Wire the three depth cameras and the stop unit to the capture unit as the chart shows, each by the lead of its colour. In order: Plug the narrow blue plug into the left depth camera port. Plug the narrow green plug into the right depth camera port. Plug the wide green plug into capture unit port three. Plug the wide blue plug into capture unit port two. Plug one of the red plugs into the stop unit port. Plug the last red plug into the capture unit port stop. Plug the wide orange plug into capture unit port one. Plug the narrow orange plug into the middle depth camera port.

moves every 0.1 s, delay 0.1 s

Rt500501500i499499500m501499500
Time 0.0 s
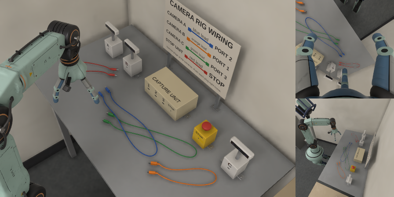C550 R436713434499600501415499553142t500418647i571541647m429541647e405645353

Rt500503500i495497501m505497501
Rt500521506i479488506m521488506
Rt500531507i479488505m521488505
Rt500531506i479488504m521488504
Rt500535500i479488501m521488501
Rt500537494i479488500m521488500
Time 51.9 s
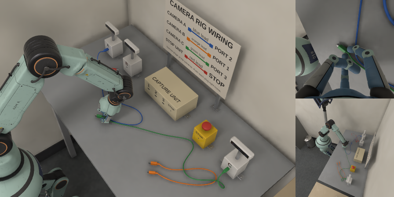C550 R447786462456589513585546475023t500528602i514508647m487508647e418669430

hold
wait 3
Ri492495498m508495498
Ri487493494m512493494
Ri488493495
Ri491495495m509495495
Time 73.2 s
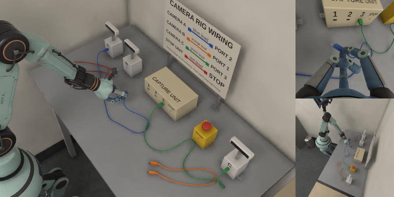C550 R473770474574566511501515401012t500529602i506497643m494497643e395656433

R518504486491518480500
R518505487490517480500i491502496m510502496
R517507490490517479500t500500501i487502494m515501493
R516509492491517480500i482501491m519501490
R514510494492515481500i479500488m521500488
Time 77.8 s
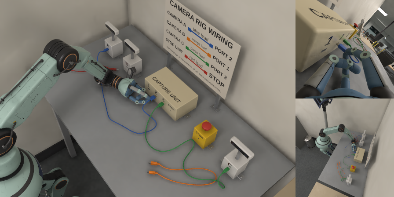C550 R498780482586506449450489414017t500529602i506508645m494508646e417706471

R508500507
R508500507
R507501506t500499498m522490485
R506501504i479488485m522488485
Rt500499499
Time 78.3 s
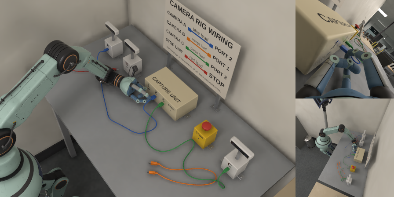C550 R500780484586507449450488414022t500528601i505514646m494513646e417708472

hold
Rt500500501
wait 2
R502500500
R500500498
R499500496
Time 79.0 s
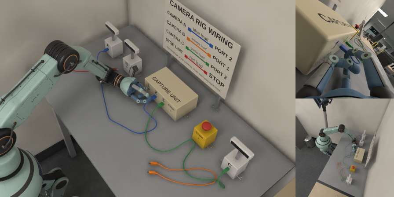C550 R500780484586507449450488414020t500528602i505512646m494511646e417707472

R498500496
hold
hold
hold
Ri508505500m492505500
Rt500500501i508505499
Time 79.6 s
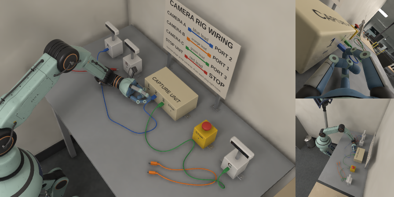C550 R499780483586507450451488414014t500528601i506506645m494506645e417706471

Ri508505499m492505499
Ri507504501m493504501
Ri501499502m499499501
Rt500500498i499497502m501497502
Ri497496502m506492501
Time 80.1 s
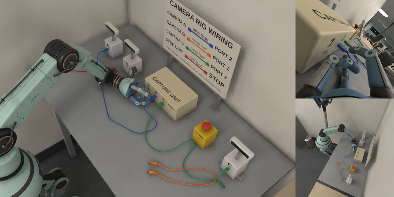C550 R499780483586507450451488414026t500528602i514512645m486511645e417706471

Rm503496501
Rm501499501
Ri499499500m499502500
Rt500500501i500499500
Rt500500502
R499500500
R496500503
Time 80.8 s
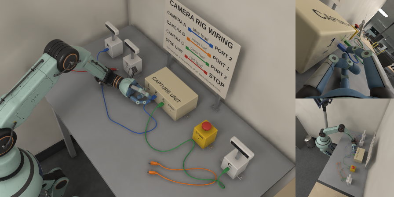C550 R499780483586507450451488414021t500528601i512507647m489507646e417706471

R491499507
R487497510t500500499
R485494511t500500498
R484490511505503501500
R483487512511506501500
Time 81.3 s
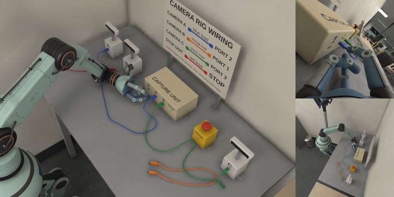C550 R494779487586507450451488414021t500528601i512507647m488507646e414705473

R480487516517509502500t500500501
R476487519521511503500
R473490522523512503500t500500502
R472492524525513503500
R472495524525513504500
